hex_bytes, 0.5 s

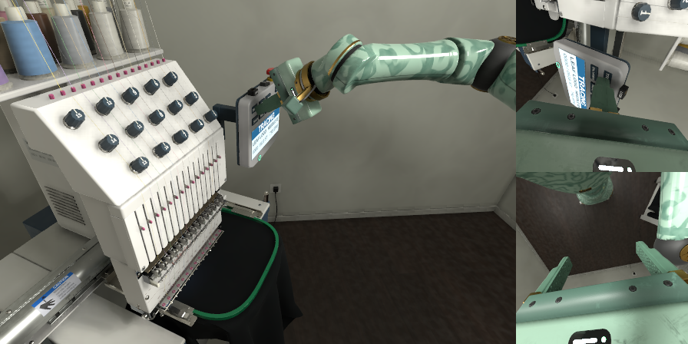R 607 49 511, 0 100 0, -100 0 -8, 110. L 13 237 604, -66 57 49, -45 -82 34, 0. Camera 1591, 1 55 83, 100 -2 0

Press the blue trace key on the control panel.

7FC80A8008008007FF0007EF7CB7B2800801800FF6
